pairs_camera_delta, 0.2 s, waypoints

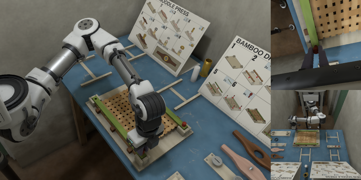R 25 200 738, -7 70 71, 79 -40 47, 14. Base. Camera 739, 7 -70 -71

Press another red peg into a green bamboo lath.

position x=+0 y=+5 z=+5 grip=-14 | base forward=+0 left=+0 turn_left=+0.0
